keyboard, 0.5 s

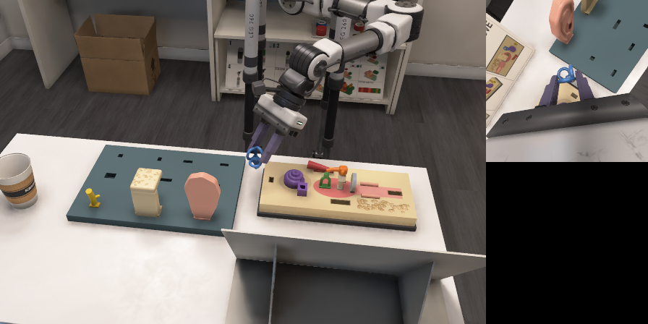R 37 669 805, -46 82 -35, -61 0 80, 32. Base. Camera 813, 0 65 76, 100 0 0

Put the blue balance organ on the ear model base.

> d49 f1 s9 q20 x10
